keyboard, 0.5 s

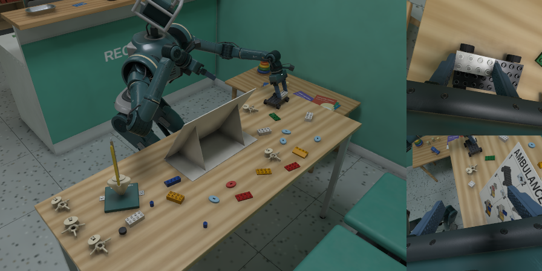R 4 666 1359, 60 64 48, 62 0 -79, 110. L 439 954 1688, 31 92 -24, -64 1 -77, 62. Base. Camera 1006, 0 59 80, 100 0 0

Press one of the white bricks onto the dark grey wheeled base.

L> d1 w1 k2 j1 x10
